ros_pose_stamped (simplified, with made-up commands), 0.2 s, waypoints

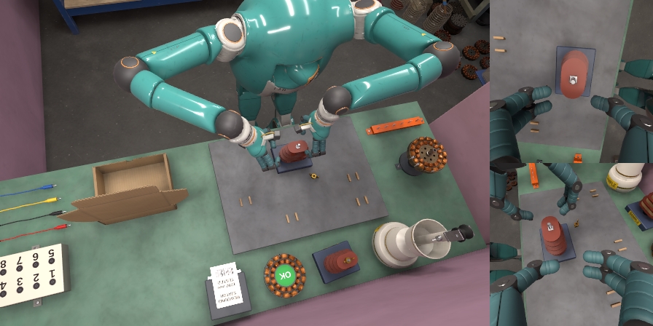R 434 -160 170, 16 61 -77, 98 -21 4, 30, tips 0 -24 130, 12 23 131, -12 23 130. L 409 -44 148, 5 -10 -99, -100 -4 -5, 53, tips 0 36 134, 12 -35 135, -12 -35 135. Base. Camera 742 -404 1062, -31 15 -94, 23 97 8
right_pose: {position: {x: 0.4341, y: -0.1599, z: 0.1702}, orientation: {x: -0.726, y: -0.599, z: -0.274, w: 0.198}}
right_gripper: {position: 0.0303}
right_thumb: {thumb_x: 0.0000, thumb_y: -0.0243, thumb_z: 0.1295}
right_index: {index_x: 0.0115, index_y: 0.0233, index_z: 0.1306}
right_middle: {middle_x: -0.0115, middle_y: 0.0229, middle_z: 0.1303}
left_pose: {position: {x: 0.4086, y: -0.0440, z: 0.1475}, orientation: {x: 0.717, y: -0.694, z: 0.054, w: 0.016}}
left_gripper: {position: 0.0535}
left_thumb: {thumb_x: 0.0000, thumb_y: 0.0357, thumb_z: 0.1336}
left_index: {index_x: 0.0115, index_y: -0.0349, index_z: 0.1347}
left_middle: {middle_x: -0.0115, middle_y: -0.0349, middle_z: 0.1348}
base: {forward: 0.0000, left: 0.0000, turn_left: 0.000}

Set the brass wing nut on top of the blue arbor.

right_pose: {position: {x: 0.4448, y: -0.1302, z: 0.1714}, orientation: {x: -0.770, y: -0.575, z: -0.226, w: 0.161}}
right_gripper: {position: 0.0306}
right_thumb: {thumb_x: 0.0000, thumb_y: -0.0247, thumb_z: 0.1291}
right_index: {index_x: 0.0115, index_y: 0.0232, index_z: 0.1301}
right_middle: {middle_x: -0.0115, middle_y: 0.0233, middle_z: 0.1304}
left_pose: {position: {x: 0.4076, y: -0.0136, z: 0.1558}, orientation: {x: 0.723, y: -0.679, z: 0.113, w: 0.057}}
left_gripper: {position: 0.0537}
left_thumb: {thumb_x: 0.0000, thumb_y: 0.0358, thumb_z: 0.1335}
left_index: {index_x: 0.0115, index_y: -0.0352, index_z: 0.1348}
left_middle: {middle_x: -0.0115, middle_y: -0.0352, middle_z: 0.1349}
base: {forward: 0.0001, left: -0.0001, turn_left: 0.000}
